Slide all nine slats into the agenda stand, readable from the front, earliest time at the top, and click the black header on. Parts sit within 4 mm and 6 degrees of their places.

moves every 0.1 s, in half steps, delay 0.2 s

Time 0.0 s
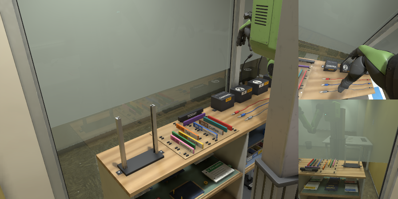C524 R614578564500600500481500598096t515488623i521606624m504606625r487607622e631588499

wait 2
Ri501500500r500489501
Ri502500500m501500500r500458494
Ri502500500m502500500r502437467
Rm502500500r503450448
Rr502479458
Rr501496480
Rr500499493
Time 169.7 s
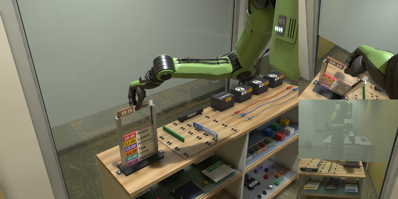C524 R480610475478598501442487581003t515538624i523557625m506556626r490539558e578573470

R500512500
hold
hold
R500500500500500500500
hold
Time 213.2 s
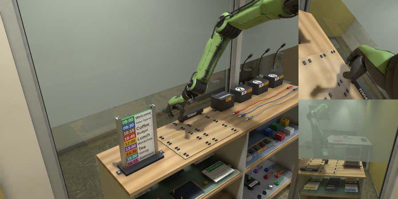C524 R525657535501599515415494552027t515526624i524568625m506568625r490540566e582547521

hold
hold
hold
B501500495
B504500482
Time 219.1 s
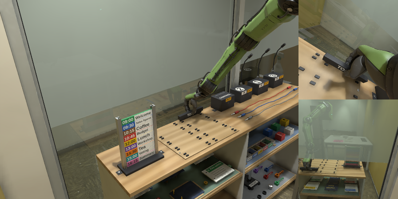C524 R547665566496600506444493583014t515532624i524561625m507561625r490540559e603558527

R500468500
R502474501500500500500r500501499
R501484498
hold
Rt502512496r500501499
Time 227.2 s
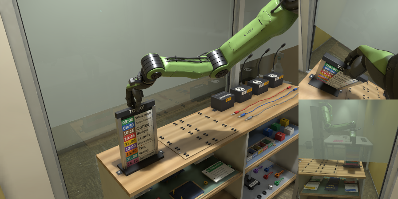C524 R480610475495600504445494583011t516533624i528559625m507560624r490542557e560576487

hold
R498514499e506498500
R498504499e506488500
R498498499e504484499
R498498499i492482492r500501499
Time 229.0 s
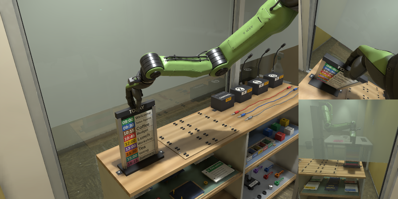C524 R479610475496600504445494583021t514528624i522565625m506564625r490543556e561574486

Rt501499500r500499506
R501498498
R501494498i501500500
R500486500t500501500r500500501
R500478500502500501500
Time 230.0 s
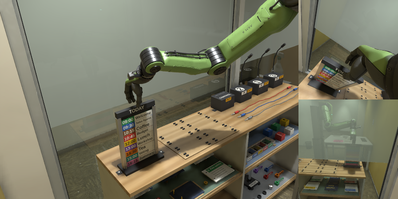C524 R480601474496600506445493583032t515523624i524570625m506570625r490540566e559572487

R540458445493496510500
R548462439488494519500
R550472440484494524500
R546480445483494522500
R534488458487494515500
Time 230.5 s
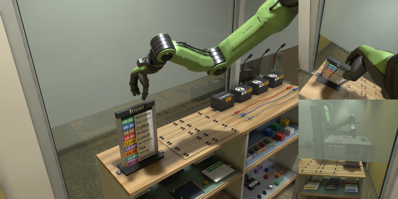C524 R488591462486599500443492582032t515523624i524570625m506570625r490540566e562574487

R519494472491496508500
R507500485495498503500
R502500494498500501500
R501500498
hold
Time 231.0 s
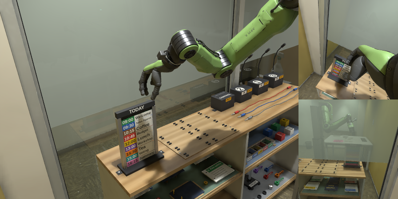C524 R494588454476597490441494581032t515523624i524570625m506570625r490540566e565577488

hold
hold
hold
hold
hold
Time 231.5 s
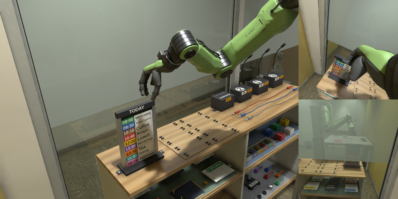C524 R494588454476597490441494581032t515523624i524570625m506570625r490540566e565577488

hold
hold
hold
hold
hold
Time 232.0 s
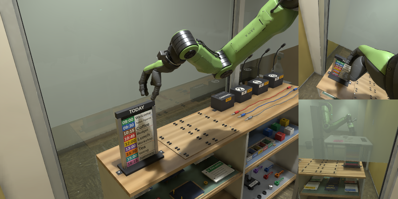C524 R494588454476597490441494581032t515523624i524570625m506570625r490540566e565577488

done
